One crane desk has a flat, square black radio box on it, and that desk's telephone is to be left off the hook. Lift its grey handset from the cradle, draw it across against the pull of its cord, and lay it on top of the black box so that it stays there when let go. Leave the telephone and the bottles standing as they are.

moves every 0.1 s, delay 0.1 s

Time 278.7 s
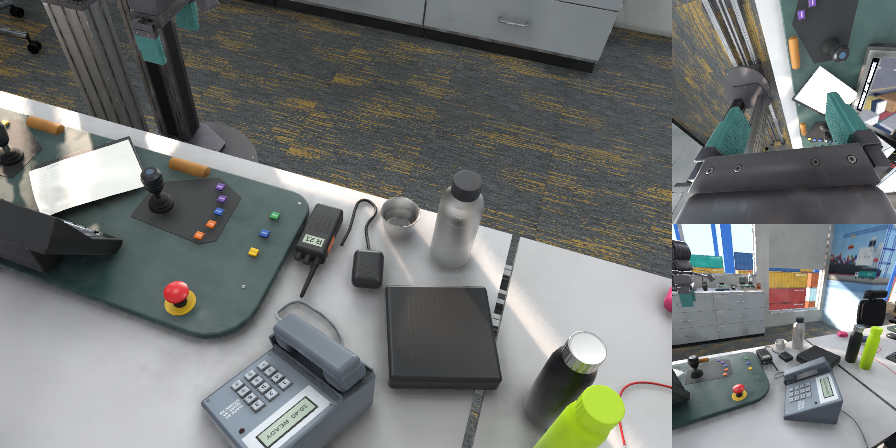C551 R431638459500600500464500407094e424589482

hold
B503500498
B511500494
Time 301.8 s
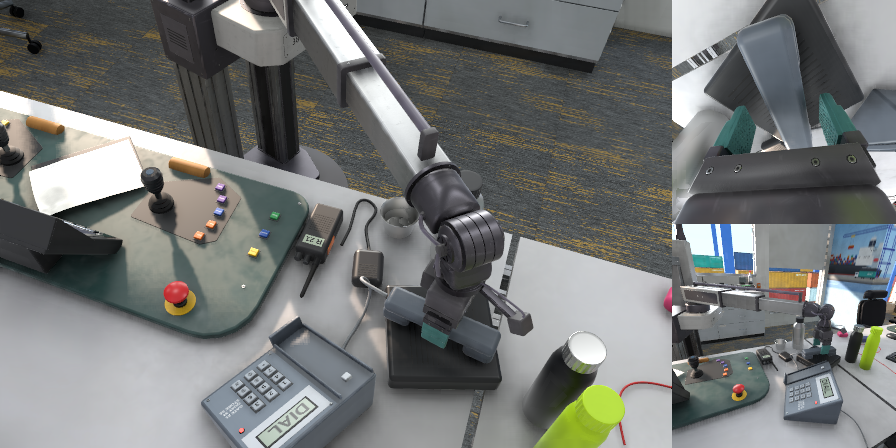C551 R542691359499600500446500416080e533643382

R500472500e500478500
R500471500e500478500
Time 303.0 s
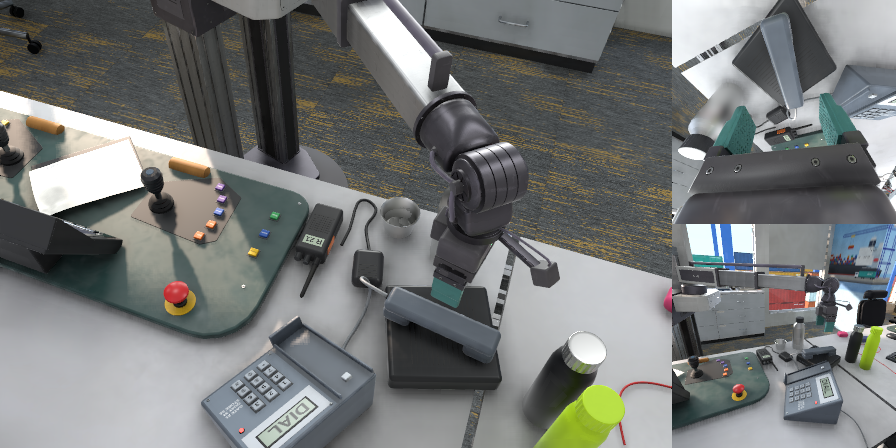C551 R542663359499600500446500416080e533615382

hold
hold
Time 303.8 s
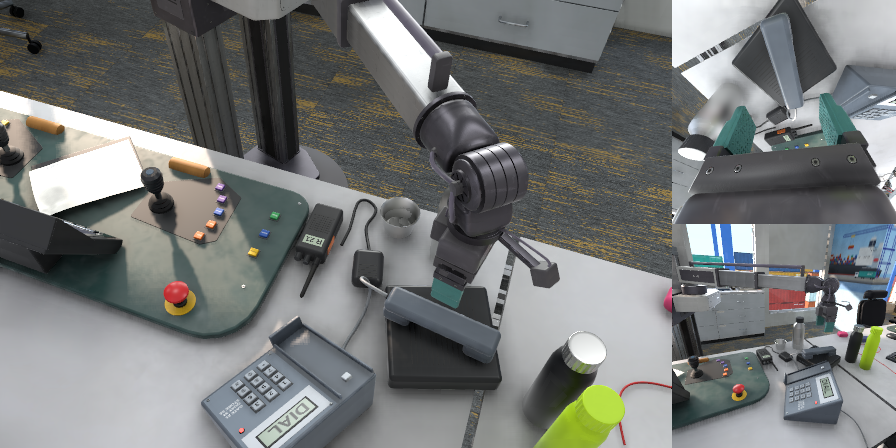C551 R542664359499600500446500416080e533615382

done
